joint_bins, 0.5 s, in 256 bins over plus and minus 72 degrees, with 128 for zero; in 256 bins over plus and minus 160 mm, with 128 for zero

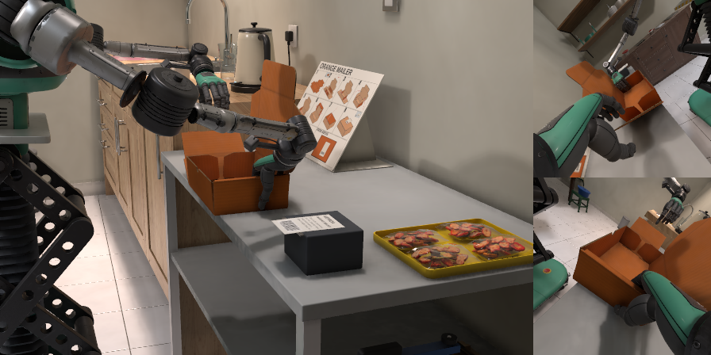R joints 58 26 -66 52 107 -71 -84, 512 -98 791, -11 11 -99, -8 99 12, 3, tips 16 39 124, 21 58 126, 4 57 124, -12 56 122, -27 55 109. L joints 58 54 -55 56 127 -88 -97, 506 324 922, 0 -34 -94, -2 94 -34, 58, tips 15 -10 124, 21 -83 125, 4 -83 125, -12 -83 121, -27 -86 109. Torso joints 299. Base. Camera 35 -1487 1249, 32 91 -26, 94 -33 0

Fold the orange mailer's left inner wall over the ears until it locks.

128 128 128 128 128 128 128 0 128 128 128 128 128 128 128 128 128 128 128 128 128 128 128 115 115 132 96 144 127 104 153 128 128 128 128 128 128 128 128 128 128 128 128 128 128 128 128 128 128 128
